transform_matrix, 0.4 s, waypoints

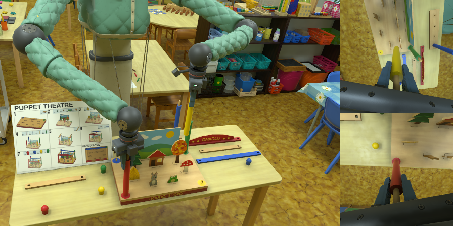R 930 -151 204, -1 0 -100, -23 97 0, 23. L 819 141 387, -1 0 -100, -91 41 1, 23. Camera 1790 -391 1006, -77 35 -53, 35 93 11
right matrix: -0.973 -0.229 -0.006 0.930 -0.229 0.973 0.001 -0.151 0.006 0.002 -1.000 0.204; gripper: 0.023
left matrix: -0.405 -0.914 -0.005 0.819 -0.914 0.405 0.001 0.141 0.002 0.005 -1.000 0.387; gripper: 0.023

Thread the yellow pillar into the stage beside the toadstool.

right matrix: -0.974 -0.229 -0.005 0.930 -0.229 0.974 0.002 -0.151 0.005 0.003 -1.000 0.202; gripper: 0.000
left matrix: 0.096 -0.995 -0.003 0.894 -0.995 -0.096 0.000 0.174 0.000 0.003 -1.000 0.355; gripper: 0.000
